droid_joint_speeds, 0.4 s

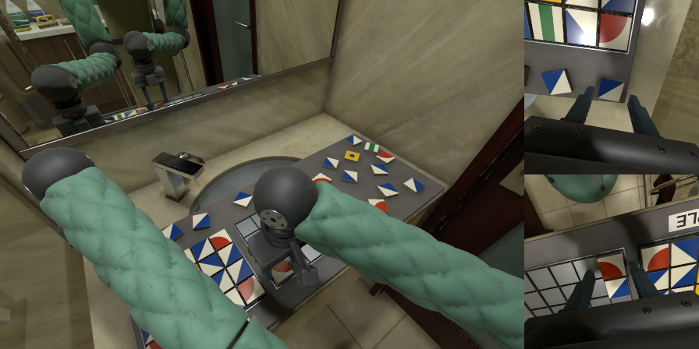R joints -4 -5 -35 106 -7 -106 32, 481 102 49, 0 0 -100, -1 100 0, 54. L joints 13 -5 18 95 -9 -105 -24, 696 357 57, 0 0 -100, 10 100 0, 54. Torso joints 945. Camera 316 236 510, 61 -37 -70, -54 -84 -3

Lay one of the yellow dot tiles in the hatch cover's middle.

[-0.01, 0.04, 0.28, 0.13, 0.03, -0.07, 0.11, 0.51, 0.00, 0.00, 0.00, 0.00, 0.00, 0.00, 0.00, 0.51, 0.000]
